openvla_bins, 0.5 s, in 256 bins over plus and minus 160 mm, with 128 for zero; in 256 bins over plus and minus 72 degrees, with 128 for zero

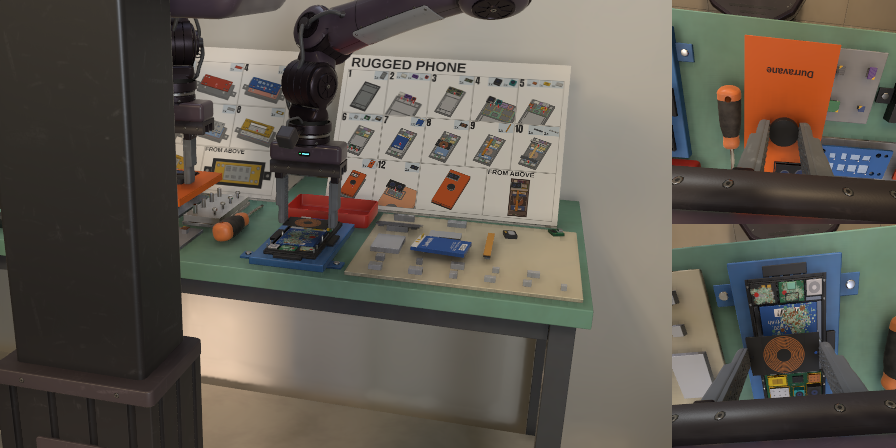R -44 -11 1236, -2 95 31, -97 -10 23, 70. L -254 -79 1270, -2 95 32, -97 -10 22, 28. Base. Camera 1283, 2 -95 -31

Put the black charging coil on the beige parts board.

209 113 141 128 128 128 139 128 128 128 128 128 128 0 128 128 128
